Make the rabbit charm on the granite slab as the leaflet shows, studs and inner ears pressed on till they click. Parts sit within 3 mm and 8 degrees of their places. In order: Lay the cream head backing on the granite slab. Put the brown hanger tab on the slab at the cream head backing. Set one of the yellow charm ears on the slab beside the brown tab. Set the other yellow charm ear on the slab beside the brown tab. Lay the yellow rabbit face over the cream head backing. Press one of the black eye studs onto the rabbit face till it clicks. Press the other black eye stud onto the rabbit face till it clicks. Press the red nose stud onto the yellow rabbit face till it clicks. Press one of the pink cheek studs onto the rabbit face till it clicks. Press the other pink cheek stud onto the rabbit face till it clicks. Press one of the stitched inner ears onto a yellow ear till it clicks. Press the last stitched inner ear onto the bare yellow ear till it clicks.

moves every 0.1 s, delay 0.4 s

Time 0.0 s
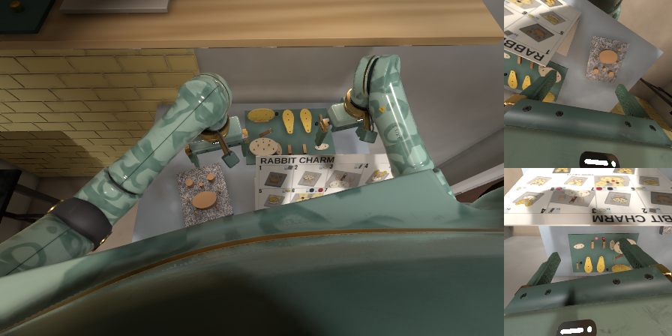C566 R562638334500600501403500476110e585605269 L482633317499600501403500476110e431596268 E486566

hold
E491498
E468491
E436482
E403473
E376465
E361461
E359460
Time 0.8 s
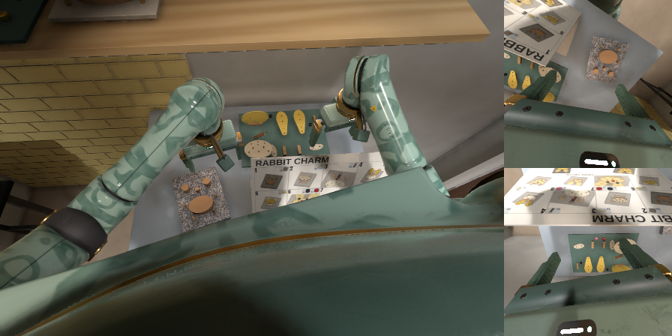C564 R550639340500600501406500466110e581606277 L473633314499600501406500466110e428597259 E479564

E370464
E395471
E430480
hold
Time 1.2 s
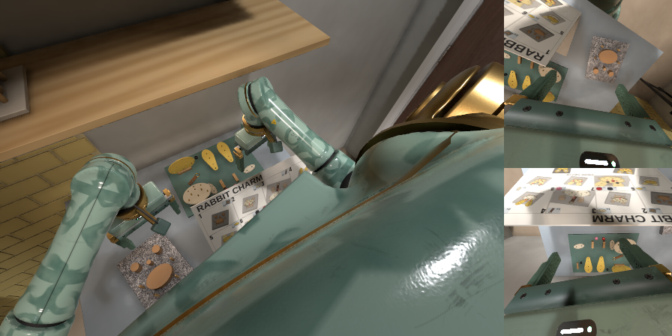C555 R487642347500600501438500422110e546609310 L435636284499600500438500421110e425600215 E448555

hold
hold
hold
hold
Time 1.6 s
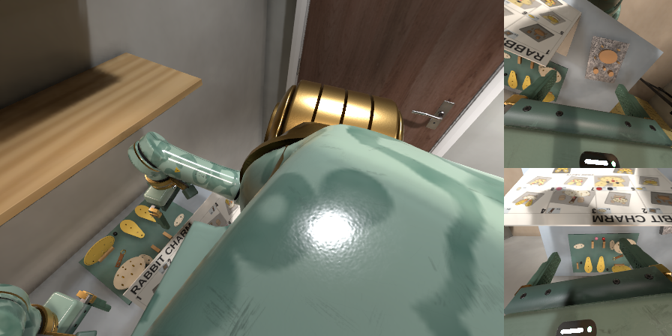C549 R446644333500600501471500404110e514611320 L420638255499600500471500404110e436602187 E427549

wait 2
Le490493496
Le475482491
L500499499e467473489
Le466469491
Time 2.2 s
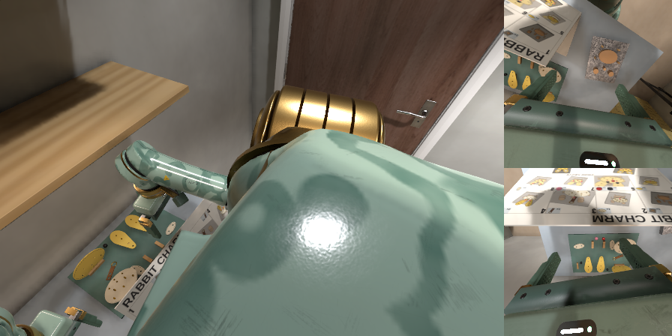C549 R444644332500600501472500404110e513611320 L420638254499600500472500404110e437602186 E426549

Le468466494
Le471464497
R501499500 Le474462500
Le476461503
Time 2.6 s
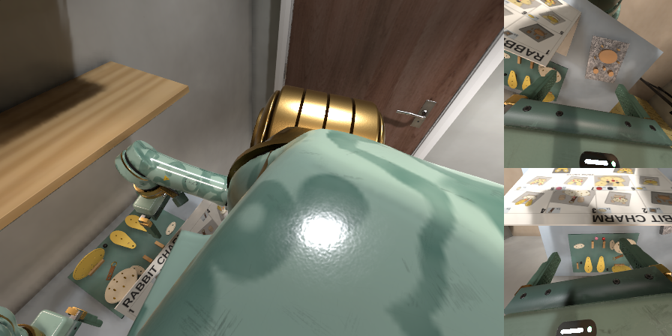C549 R444644332500600501472500404110e513611320 L420638254498600500472499404110e425592182 E426549

L500500499e479460506
Le484462508
Le491475506
hold
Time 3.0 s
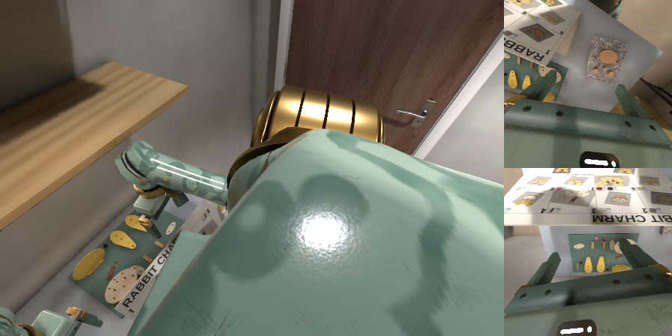C549 R444644332500600501472500404110e513611320 L420638254498600500472499404110e414576183 E426549

hold
hold
hold
R506496504500501500500 L499491495500501500484
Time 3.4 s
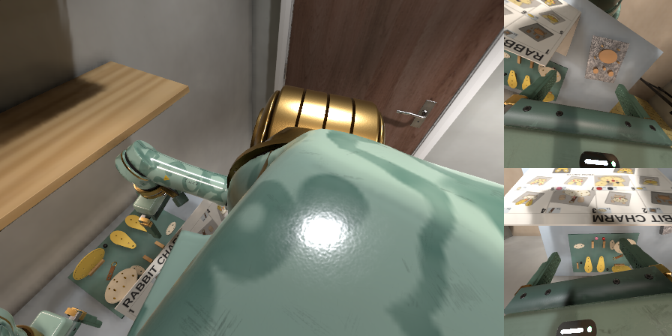C549 R444644332500600501472500404110e513611320 L420638254499600500472500404110e409565185 E426549

R515491510500503500500 L497482488500503500500
R527485518500505500500 L493476473500506500500
R536482524500507500500 L490474458499509500500
R541481529500508500500 L488477447499511499500
R544482532500509499500 L487481442500512499500
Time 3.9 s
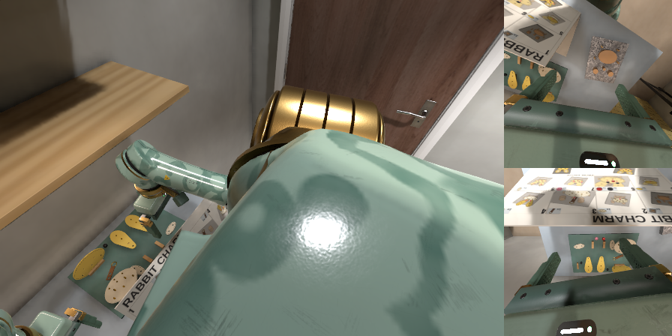C549 R446643333500600500471500404110e515610321 L419636253499600500471500404094e408563182 E426549

R544484535500510499500e535486512 L485484441500512500500
R544487537500510499500e533487507 L485486441499511500500
R544491539500510500500e528490502 L485488440499511499500
R543495541500510500500e523492499 L485489440499511499500
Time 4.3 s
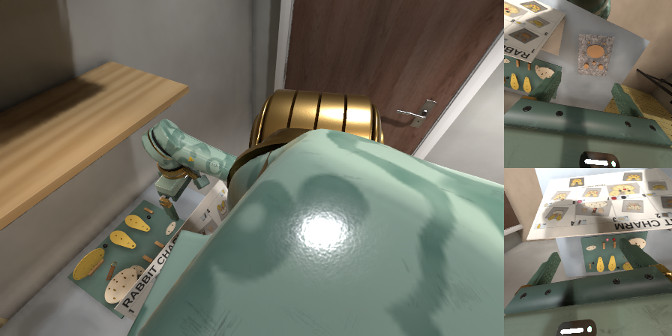C549 R461635344499600501461500408110e529606327 L415626234499600500458500409094e406555160 E426549

R541500542500510499500 L485491439499511500500
R540504543501510499500 L485492439500511500500
R538508544501511499500 L485493439500510499500
R536511544500511499500e493504499 L484494439499510500500
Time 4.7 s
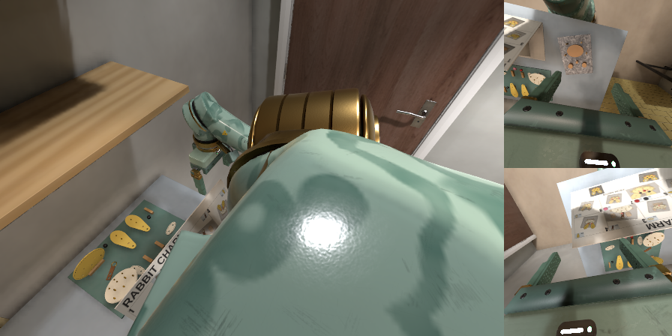C549 R480631360499600500448499415110e541601328 L408620209499600500444500417094e414550135 E426549

R531513540500509499500e484506500 L484495440499511500500
R525514533501507499500 L484496440499511500500
R517512523501505499500 L484497439499511500500
R510508515501504499500 L485498440500511500500
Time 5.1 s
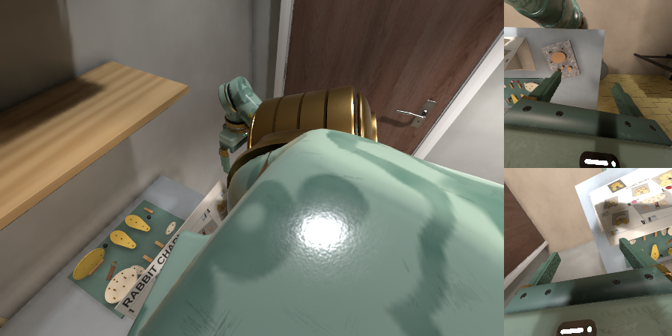C549 R496633378499600500436499423110e542601327 L401616183500600501431500427094e429547115 E426549

R505503508e492503501 L486500446500511500500
L488502454499510500500
R500501500500500500500 L491504467499507500500
L495505480
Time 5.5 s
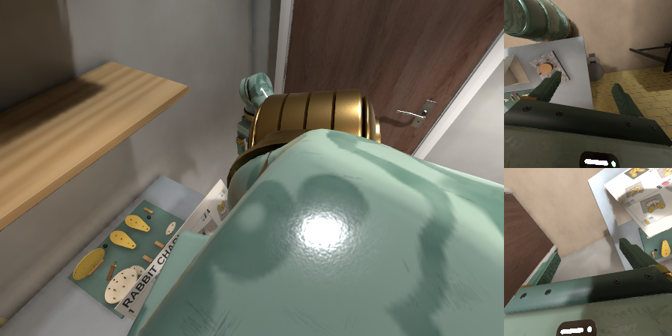C549 R506638390500600500429499430110e537603328 L394615157500600500420500440094e443544104 E426549

L498503491500501501500
hold
hold
L500500501
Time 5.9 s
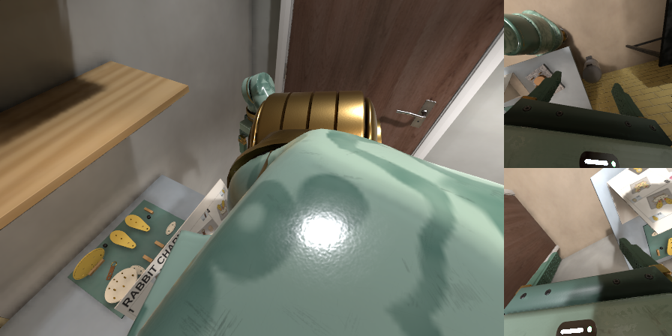C549 R506638392500600500428500431110e535603328 L390616139501600500413501450094e448543102 E426549

hold
hold
R500501500 L500501500
R500504500e492507498 L500504500e499504500
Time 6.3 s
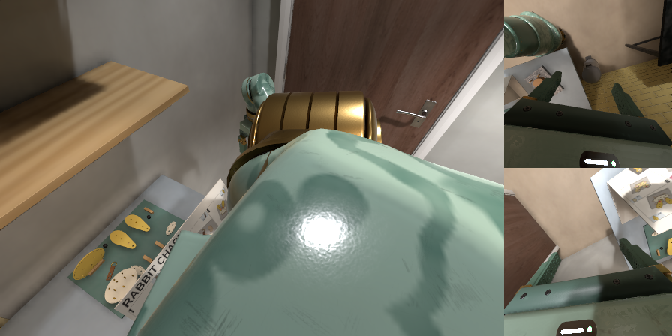C549 R506638392500600500428500431110e535603328 L390616139500600500413500450094e449542101 E426549

R500508500e486515496 L501509500e500510500
R500513500e486520496 L500513500e500516500
R500517500e487523497 L500517499e500520500
R500521500e486525497 L500521500e499522500
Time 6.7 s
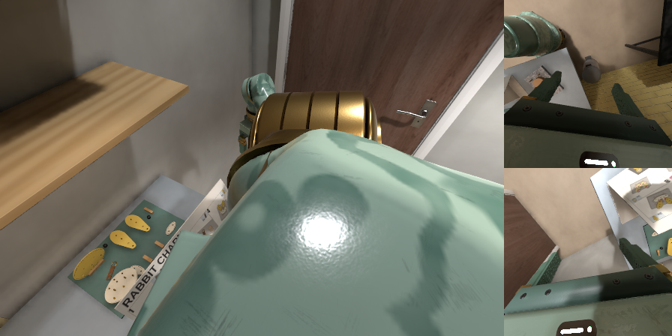C549 R506638392500600500428500431110e534604328 L389617139500600500413500450094e448543101 E426549

R500525500e483527495 L501525500e499523501
R500525500e483526495 L500525500e499523501
R500522500e487524497 L500522500e499522500
R500521500e489523498 L500522500e499522500
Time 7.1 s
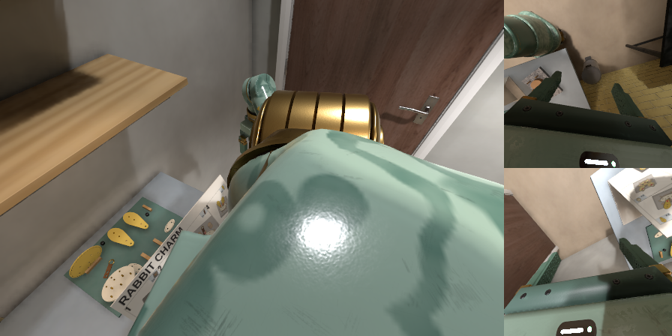C549 R507639392500600500428500431110e528607326 L390617139500600500413500450094e449543101 E426549

R500520500e492522499 L501520500e499521500
R500520500e492522499 L500519500e499521500
R500521500e491522499 L500520500e499521500
R500521500e492522499 L500521500500500499500e499521500
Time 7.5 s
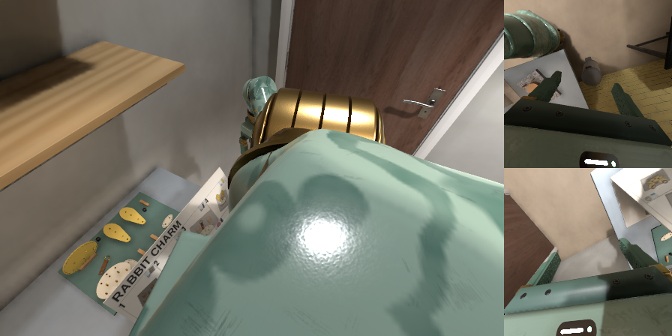C549 R507640392500600500428500431110e522608324 L390619139500600500413500450094e449544101 E426549

R500521500e491522499 L500521499e499521500
R500520500e492522499 L500520500e500521500
R500519500e494522500 L501519500e500520499
R500520500e493522500 L501520500e500521500
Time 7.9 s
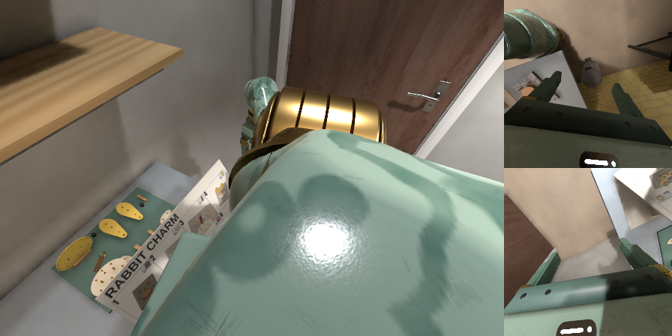C549 R508640391500600500428500431110e519609324 L391619138500600500413500450094e450544101 E426549

R501522500e490522499 L500522500e500521500
R501521500e491522499 L500522500e499521500
R500520500e491522500 L500520500e499520500
R500521500e491522500 L501521500e500520500
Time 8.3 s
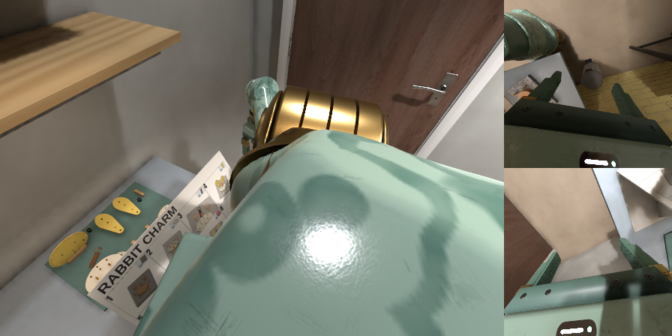C549 R509640391500600500428500431110e517609323 L392618138501600500413500450094e451544101 E426549

R500521500e491522500 L500520500e499520500
R500522500e490522499 L500521500e499521500
R500521500e490521500 L500520500e499520500
R500519500e489521500 L501521500e499519500
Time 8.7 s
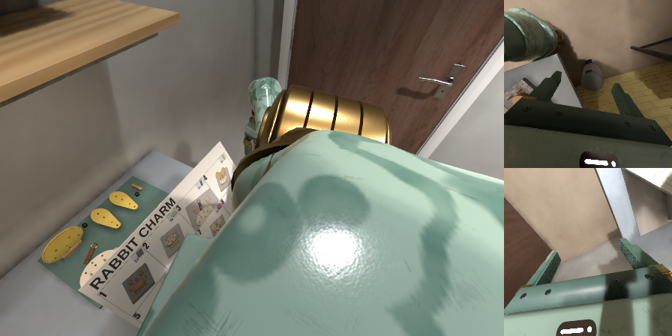C549 R511640391500600500428500431110e515609322 L394618138501600500413501450094e452543100 E426549

R500520500e488521500 L500520500e499519500
R500521500e487521500 L500521500e499519500
R500520500e486520500 L500520500e499518500
R500518500e486520501 L500518500e500517500
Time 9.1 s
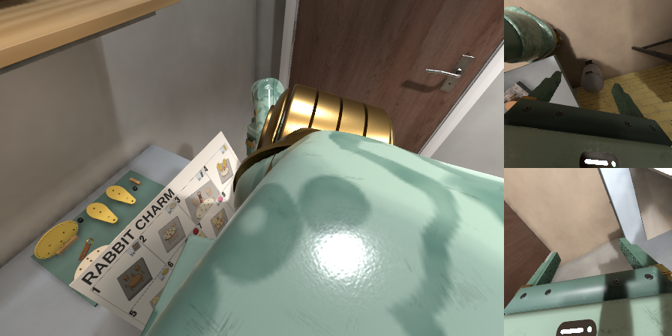C549 R513640390500600500428500431110e512610322 L396618137501600500413501450094e454543099 E426549

R500514500e488520503 L500514500e501515499
R500509500e486513503 L500509500e501510499
R500504500e483503502 L501504500
Re487498501
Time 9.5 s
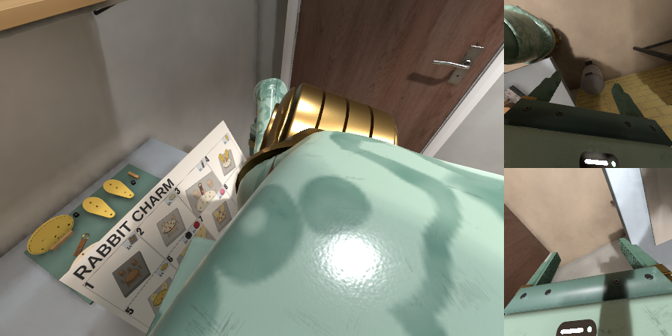C549 R515639389500600500428500431110e509609321 L398618136501600500413501450094e456542099 E426549

hold
hold
hold
B500499499
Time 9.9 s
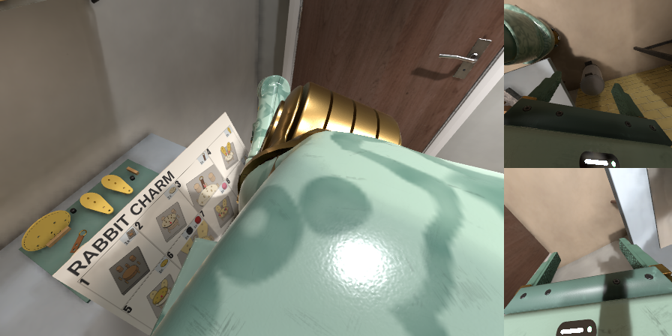C549 R516638389500600500428500431110e504608322 L399616136501600500413500450094e457540098 E426549

B500494493
B500484483
B501472471
L501498503499500501500 B501463460
B500455452
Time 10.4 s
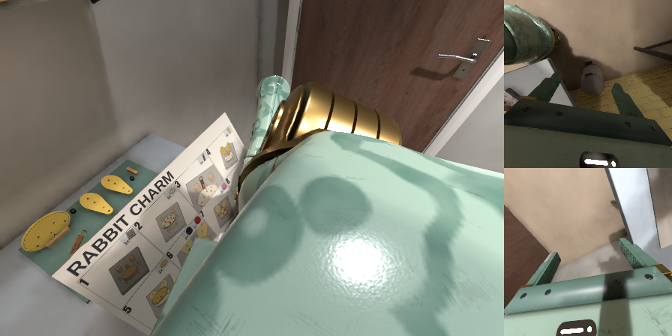C549 R516637389500600500428500431110e504608323 L399616136501600500413501450094e457540099 E426549

R501501501 B500451447
B500448444
B499447443
B499449446
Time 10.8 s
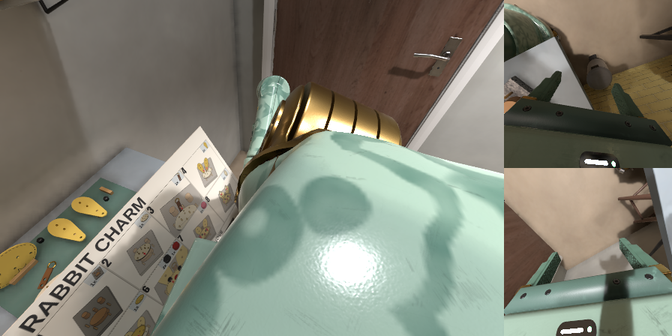C549 R516638389500600500428500431110e504608322 L399616136500600500413500450094e458540098 E426549

B500454450
B500461458
B500470468
B500481479
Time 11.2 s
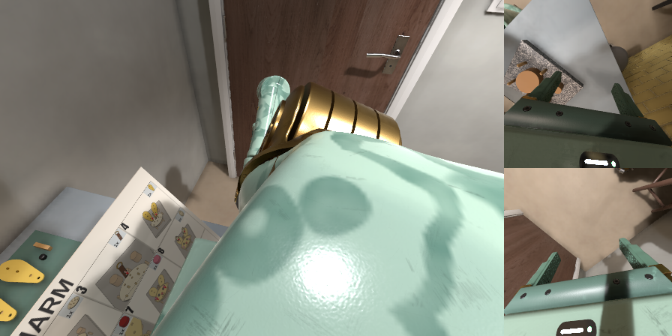C549 R516638389500600500428500431110e504608322 L399616136500600499413500450094e457540098 E426549

B501491489
B503491490
B508480477
L500499503 B512465460
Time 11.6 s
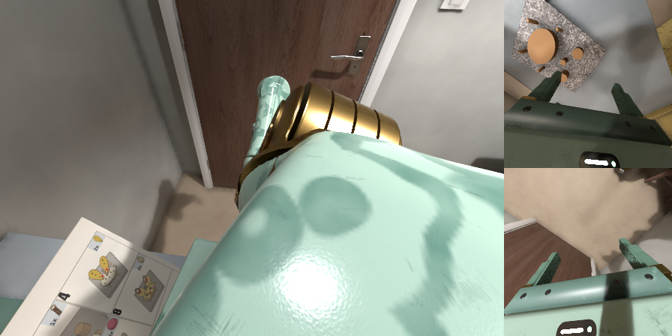C549 R516638389500600500428500431110e504608321 L399616136500600499413500450094e457540097 E426549

B515454448
B517449442
B517450443
B514457450
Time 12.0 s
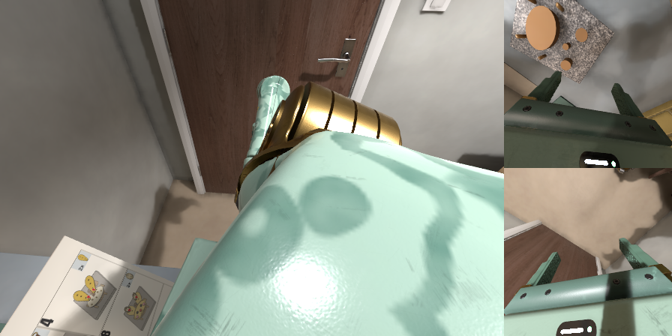C549 R516637390500600501428501431110e504608324 L399617136500600500413500450094e457540100 E426549

B511469464
B506484481
hold
hold
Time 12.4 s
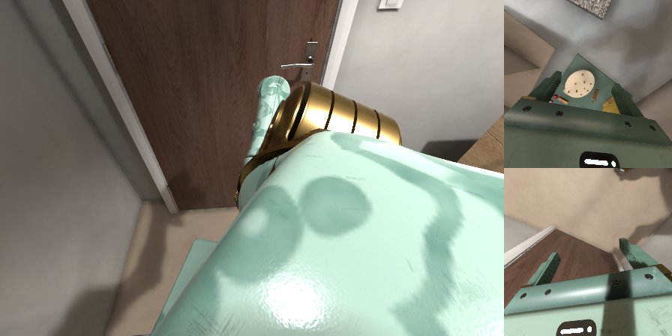C549 R516638389500600500428500431110e504608321 L399616136500600499413500450094e457540098 E426549

hold
hold
hold
hold
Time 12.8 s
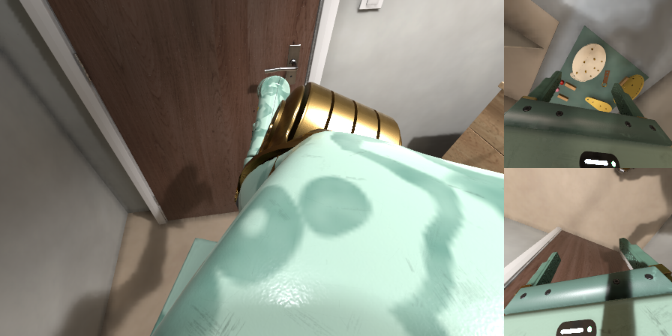C549 R516638389500600500428500431110e504608323 L399616136500600500413500450094e457540099 E426549

hold
hold
hold
E502500
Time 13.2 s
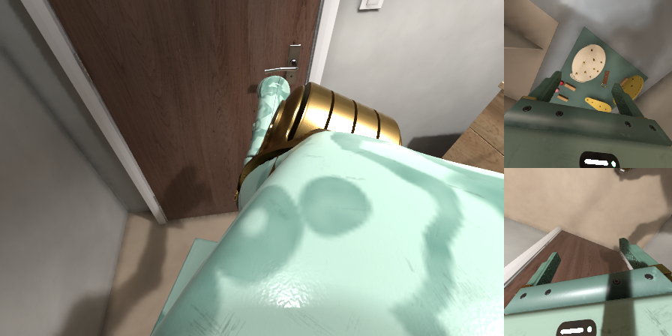C549 R516638389500600500428500431110e504608322 L399616136500600499413500450094e457540098 E426549

E515499
E537498
E565496
E594494
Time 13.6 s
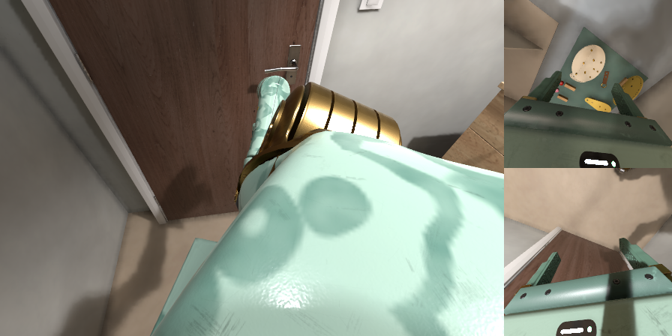C549 R516638389500600500428500431110e504608322 L399616136500600499413500450094e457540098 E426549

E620492
E642491
E658490
E669489
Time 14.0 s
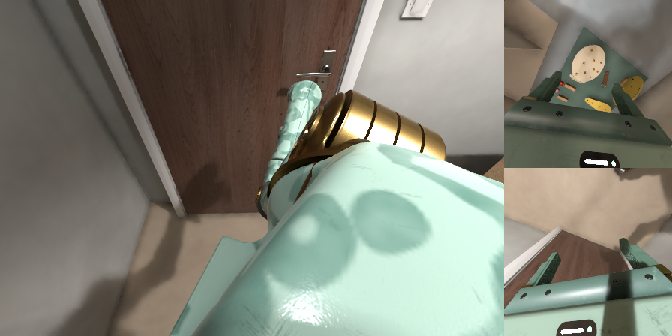C548 R552638381500600500414500449110e525608319 L381616161500600499404500471094e428540111 E439548

E673489
E671489
E663490
E649490
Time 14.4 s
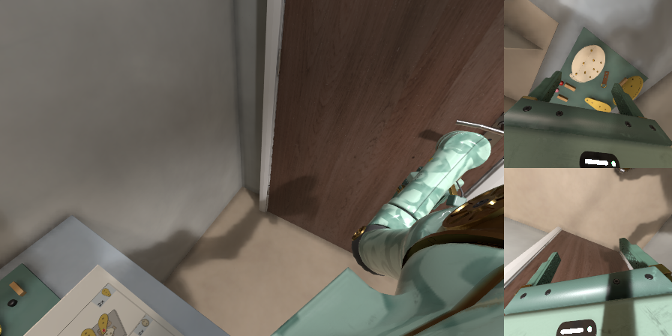C546 R633639320500600500401500511110e574609286 L364617247500600500406500535094e372541178 E476545

E629492
E604493
E575495
E545497
